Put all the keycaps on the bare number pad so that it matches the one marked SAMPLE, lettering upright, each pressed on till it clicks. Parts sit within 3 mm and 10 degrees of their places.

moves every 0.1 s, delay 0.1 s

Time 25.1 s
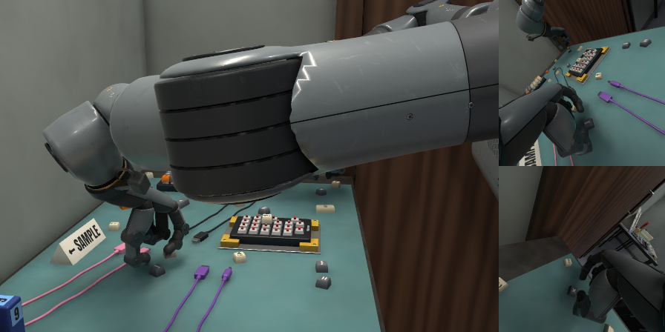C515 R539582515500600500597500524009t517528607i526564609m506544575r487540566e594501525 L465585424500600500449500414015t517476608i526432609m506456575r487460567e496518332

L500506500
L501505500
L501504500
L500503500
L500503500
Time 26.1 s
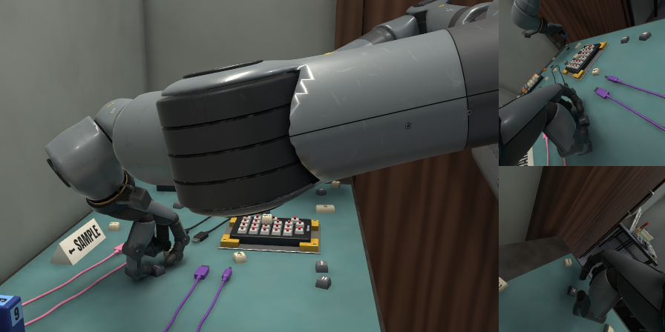C515 R539582515500600500597500524009t517528607i526564609m506544575r487540566e594501525 L465589424500600500449500414015t517476608i526432609m506456575r487460567e496521333

L500503499
L500502500
L500500500
hold
Li500499500
hold
Lt500500499
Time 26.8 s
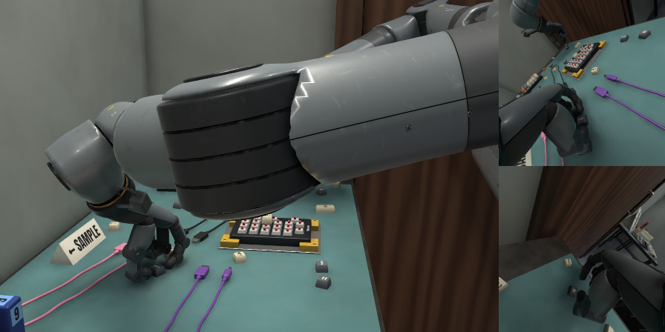C515 R539582515500600500597500524009t517528607i526564609m506544575r487540566e594501525 L465590424500600500449500414015t517476607i526432609m506456575r487460567e496521333

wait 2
L500499501500501500500
L500498501t500497500i500503500
Lt500496501i500505500
hold
Lt500497500i500505500
Li500505500
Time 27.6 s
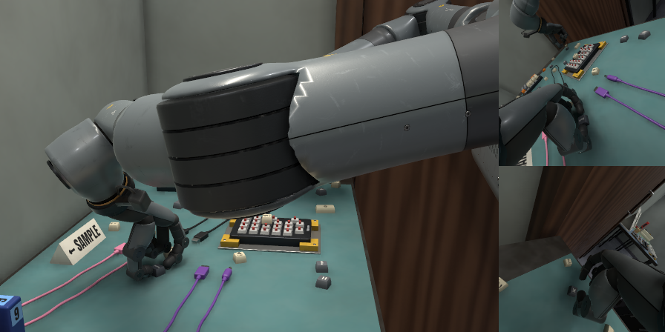C515 R539582515500600500597500524009t517528607i526564609m506544575r487540566e594501525 L465590424500600500448500415010t518472608i526436609m506456575r487460567e496521333

Lt500498500i500505500
Lt500498500i500505500
Lt500497500i500505500
Lt500500499i500501499m500500499
Lt500498499i500502498m500500497r500500497
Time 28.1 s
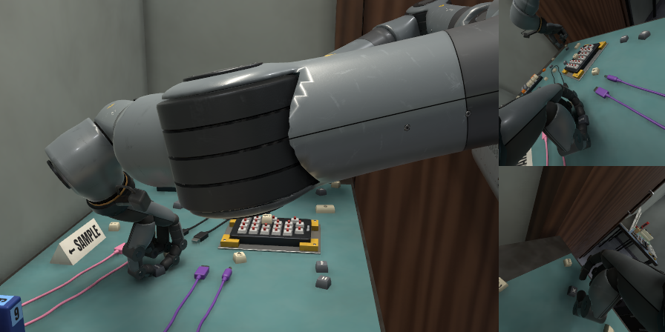C515 R539582515500600500597500524009t517528607i526564609m506544575r487540566e594501525 L465590424500600500448500415004t517470608i525442610m506456575r487460567e496521333

L500500500
L500496500t501496499i500504499m500500497r500500497
L500491500m500500497r500500497
L500485500i500504498m500500497r500500497
L500483500i500504498m500500497r500500497
